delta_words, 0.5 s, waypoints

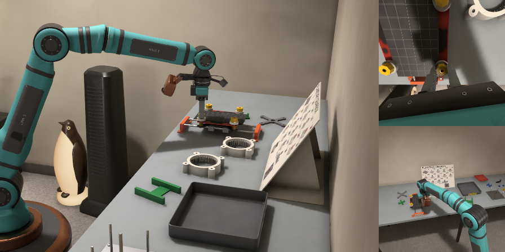R 58 595 1724, 0 100 0, -4 0 -100, 26. Base. Camera 687, 1 35 94, 100 -2 0

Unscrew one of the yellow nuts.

R up 1 cw 11 open 9 B500500500
